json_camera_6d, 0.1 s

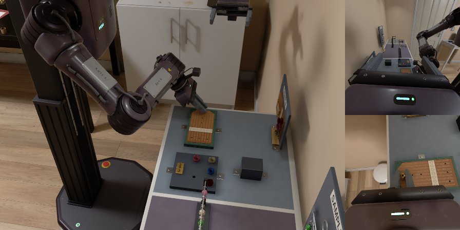R 114 -25 1298, 65 63 42, -17 66 -73, 14. L 194 -320 1198, -24 70 -67, -97 -12 23, 110. Camera 893, -2 -74 -67
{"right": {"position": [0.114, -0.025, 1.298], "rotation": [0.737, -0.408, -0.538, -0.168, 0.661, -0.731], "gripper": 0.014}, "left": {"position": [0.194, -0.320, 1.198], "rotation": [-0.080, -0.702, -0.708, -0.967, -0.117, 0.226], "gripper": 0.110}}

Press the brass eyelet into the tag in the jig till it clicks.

{"right": {"position": [0.114, -0.023, 1.300], "rotation": [0.736, -0.409, -0.539, -0.168, 0.662, -0.731], "gripper": 0.000}, "left": {"position": [0.194, -0.320, 1.198], "rotation": [-0.081, -0.701, -0.708, -0.967, -0.116, 0.226], "gripper": 0.110}}
